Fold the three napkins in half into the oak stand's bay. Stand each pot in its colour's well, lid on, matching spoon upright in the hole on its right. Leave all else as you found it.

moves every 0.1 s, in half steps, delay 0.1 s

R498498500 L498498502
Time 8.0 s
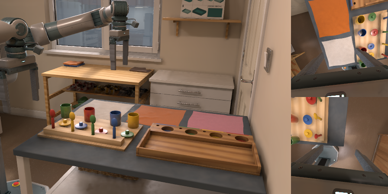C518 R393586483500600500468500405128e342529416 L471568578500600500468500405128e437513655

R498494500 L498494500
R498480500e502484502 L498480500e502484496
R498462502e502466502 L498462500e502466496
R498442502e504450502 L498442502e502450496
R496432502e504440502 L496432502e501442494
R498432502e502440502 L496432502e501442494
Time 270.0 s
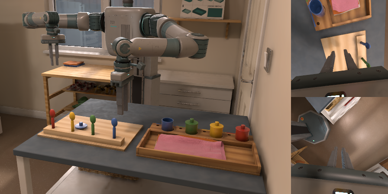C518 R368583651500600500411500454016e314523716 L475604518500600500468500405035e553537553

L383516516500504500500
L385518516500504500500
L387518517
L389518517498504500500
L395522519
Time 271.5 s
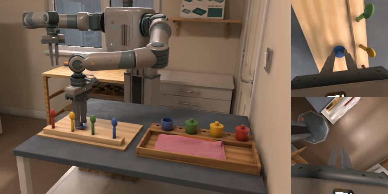C518 R368583651500600499411500454016e314523716 L434621524500600500465500406035e516547550

hold
hold
hold
L504498500
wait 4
L502498502500500500495
hold
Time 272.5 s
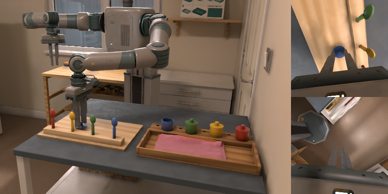C518 R368583651500600499411500454016e314523716 L435621524500600500465500406035e516547550

hold
L502498502500500500495
hold
L502498502500500500495
hold
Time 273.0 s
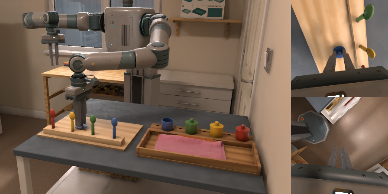C518 R368583651500600499411500454016e314523716 L435621524500600500465500406020e516547550

L502498502500500500495
hold
L502498502500500500495
hold
L502498502500500500495
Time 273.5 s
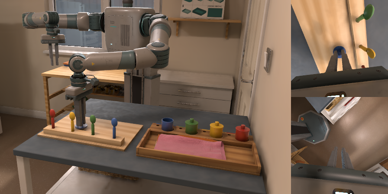C518 R368583651500600499411500454016e314523716 L435621524500600501465501406014e516547550

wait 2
L504472502
L510448501
L522430499
L536430500
L562436499500498500500e556466493
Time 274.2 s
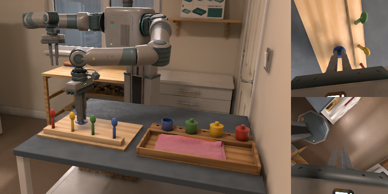C518 R368583651500600499411500454016e314523716 L437613524500600500465500406014e519544549

L584440494500496500500e574466495
L604450494500494500500e591470499
L614458494500494500500
L618466496500494500500
L622472495500494500500
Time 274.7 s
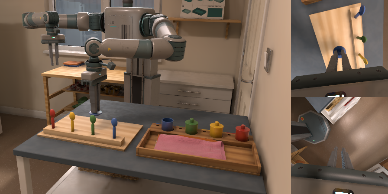C518 R368583651500600499411500454016e314523716 L456603522499600500468499405014e537538549

L625476499502492500500
L627480499502492500500
L629482499
L631486499500494498500
L631488499500494498500e601480538
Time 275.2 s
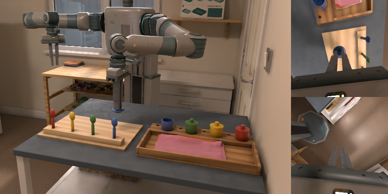C518 R368583651500600499411500454016e314523716 L480600521499600500472500404014e559536555

L629492499e598476541
L625494497500496500500
L620498496500496500500
L616498494
L612500493
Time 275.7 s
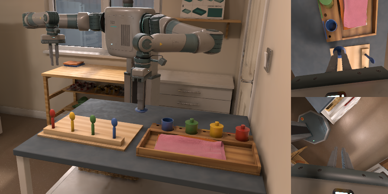C518 R368583651500600500411500454016e314523716 L504599520500600500475500403014e578532564

L606500491502498500500
L602502492
L594504493500498498500
L584504494
L558502497
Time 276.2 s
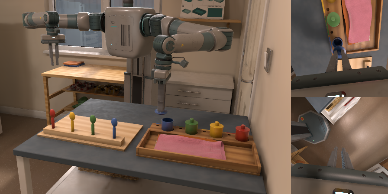C518 R368583651500600500411500454016e314523716 L523600518500600500476500403014e590529572

hold
L512498501
L504498502500500500500
hold
hold
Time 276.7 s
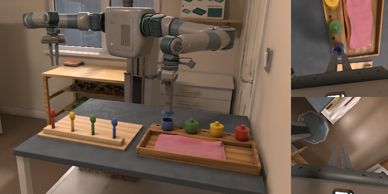C518 R368583651500600500411500454016e314523716 L527601518500600500476500403014e592529574

L500504504
L500512504
L500522504
L500526504
L500526504
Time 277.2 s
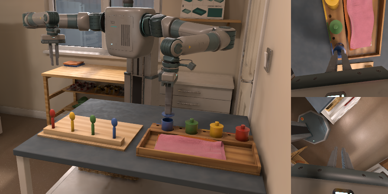C518 R368583651500600500411500454016e314523716 L528603518500600500476500403014e592530574

L500524504
L500520504
L500518502
L498514502
L498510502
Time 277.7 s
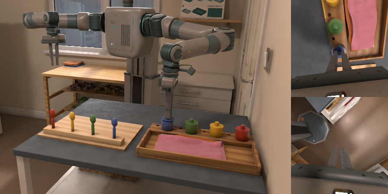C518 R368583651500600500411500454016e314523716 L528608518500600500476500403014e592531574

L500506502
L500502502
hold
hold
L500500502500500500522
L500498502
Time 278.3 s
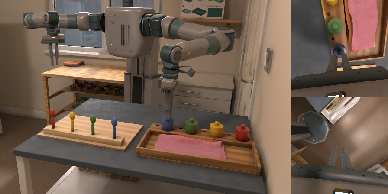C518 R368583651500600500411500454016e314523716 L528609518500600500476500403022e591531574

hold
hold
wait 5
L498498504
hold
hold
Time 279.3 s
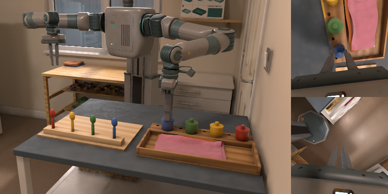C518 R368583651500600500411500454016e314523716 L528609518500600500476500403036e591531574

hold
L492474503
L484452504
L471438495
L460442485
L443450464500502500500e444498456
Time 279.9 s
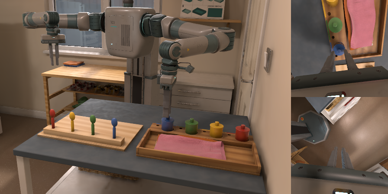C518 R368583651500600500411500454016e314523716 L525603518500600500476500403036e590530572

L431456444
L419466431
L410474422500504500500
L406484421498504500500
L402490421498506500500
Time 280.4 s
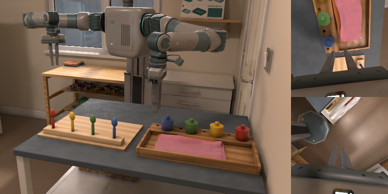C518 R368583651500600500411500454016e314522716 L513596508500600501475501403036e577531563

L400496425e377504444
L399498429498506500500
L400498441
L402502457
L404520475
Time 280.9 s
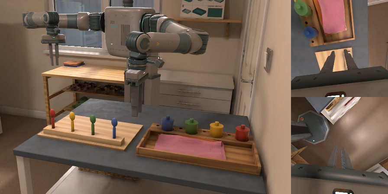C518 R368583651500600500411500454016e314522716 L492595492499600501471501404036e550532552

L408540491
L424560501
L442572507
L465578508
L480572504
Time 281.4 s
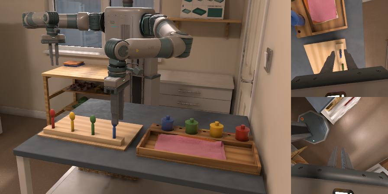C518 R368583651500600500411500454016e314522716 L476605490500600501471501404036e537538549

L492552503
L496528502
hold
hold
hold
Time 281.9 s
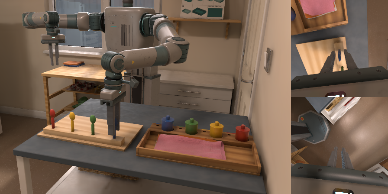C518 R368583651500600499411500454016e314522716 L474613490500600500471500404036e536541550

hold
L502498502500500500495
hold
L502498502500500500495
hold
L502498502500500500495
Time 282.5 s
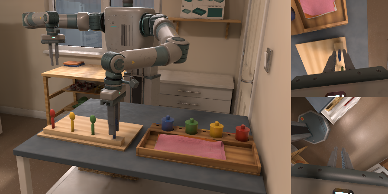C518 R368583651500600500411500454016e314522716 L474613490500600500471500404026e536541550

hold
L502498502500500500495
hold
L500498502500500500495
hold
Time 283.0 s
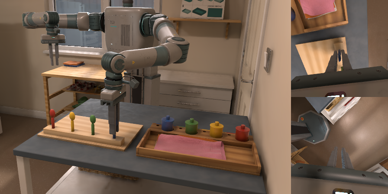C518 R368583651500600500411500454016e314522716 L474613490500600500471500404011e536541550

L500498502500500500497
hold
L500498502500500500497
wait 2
L500490504
L500480504e498486498
L502468502
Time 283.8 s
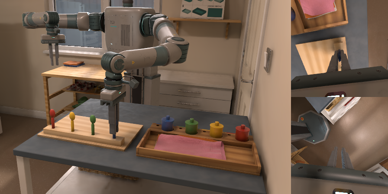C518 R368583651500600500411500454016e314522716 L474613490500600501471501404011e536541550

L502462502
L502458502
L502456504
L507450509
L516446516
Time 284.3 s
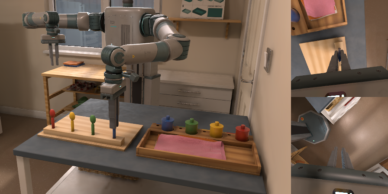C518 R368583651500600500411500454016e314522716 L474607490500600501471500404011e536537549

L532450530
L547460543
L565472559500498500500
L581482571e604492528
L588488580500496500500e611488533
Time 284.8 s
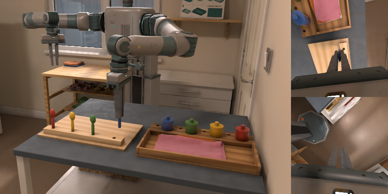C518 R368583651500600500411500454016e314523716 L482598497500600500472500404011e551534552

L590494582
L591500584502496500500
L591504584502496500500
L590508582502494500500
L586512576
